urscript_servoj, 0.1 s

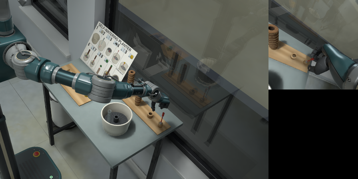R joints 94 60 -125 67 97 -26 13, 639 -452 164, 0 1 -100, 100 -7 0, 34, tips 15 22 125, 24 72 126, 6 71 126, -10 40 66, -21 39 60. Torso joints 783. Base. Camera -267 -1147 1313, 52 52 -68, 77 -62 12
servoj([1.6412, 1.0493, -2.1736, 1.1712, 1.6975, -0.4487, 0.2224])
rq_move(165)
set_thumb([0.015, 0.022, 0.125])
set_index([0.024, 0.072, 0.126])
set_middle([0.006, 0.071, 0.126])
set_ring([-0.010, 0.040, 0.066])
set_little([-0.021, 0.039, 0.060])
set_torso([0.783])
set_base([0.000, 0.000, 0.0000])

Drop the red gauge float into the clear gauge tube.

servoj([1.5622, 0.9704, -2.1135, 1.0138, 1.6948, -0.4714, 0.2824])
rq_move(164)
set_thumb([0.015, 0.023, 0.125])
set_little([-0.021, 0.039, 0.059])
set_base([0.000, 0.000, 0.0001])
